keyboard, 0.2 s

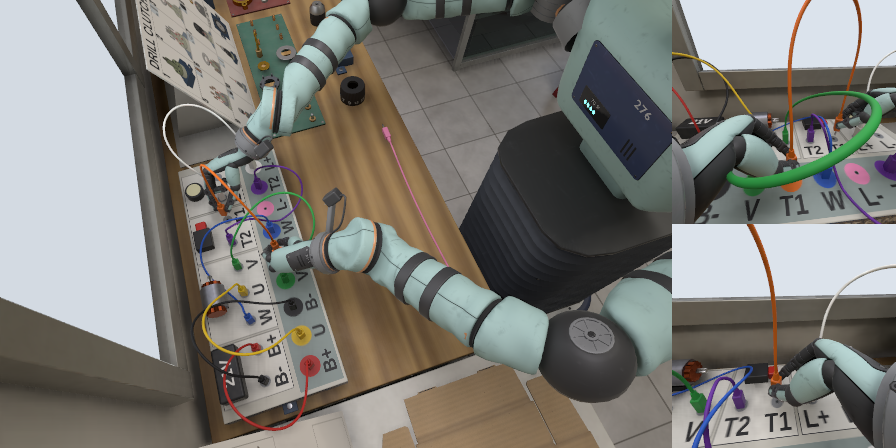R -231 669 379, -9 72 -69, -99 0 14, 1, tips 12 30 105, 13 50 106, 6 38 54. L -125 667 296, -39 72 57, 84 2 55, 1, tips 13 -30 104, 13 -50 105, 6 -38 54. Base. Camera 746, -3 89 45, 100 3 0

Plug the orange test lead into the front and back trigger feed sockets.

R> a1 f8 s1 x1 L> f8 x1
